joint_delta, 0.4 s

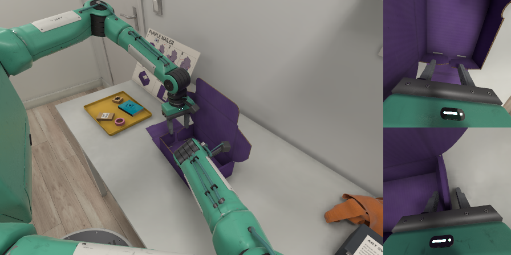R joints 78 33 -105 108 41 -68 86, 598 -95 30, 51 5 -86, 9 -100 0, 44. L joints 95 33 -113 100 90 -68 -21, 577 145 80, 1 -1 -100, -100 -5 -1, 58. Torso joints 641. Base. Camera 294 -460 660, 37 66 -65, 88 -47 2

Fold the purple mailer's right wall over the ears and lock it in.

R498503503499501499494499 L489497495490500505494501 B500500500
